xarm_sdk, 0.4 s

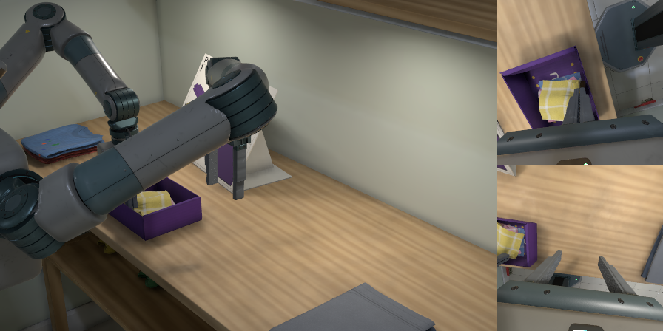R 543 -162 977, -5 0 -100, 0 -100 0, 90. L 451 120 858, 0 0 -100, -99 17 0, 2. Base. Camera -372 -1507 1754, 54 74 -41, 80 -60 -3
right.set_servo_cartesian([543.0, -161.9, 977.4, 179.7, 3.1, 0.2])
right.set_gripper_position(597)
left.set_servo_cartesian([451.4, 120.2, 857.7, 179.9, -0.1, -99.5])
left.set_gripper_position(13)
base.move(0.0, 0.0, 0.0)

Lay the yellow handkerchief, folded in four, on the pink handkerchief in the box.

right.set_servo_cartesian([543.1, -162.0, 977.4, 179.7, 3.1, 0.1])
left.set_servo_cartesian([454.4, 124.5, 875.4, 179.9, -0.1, -99.5])
left.set_gripper_position(19)
base.move(0.0, 0.1, 0.0)
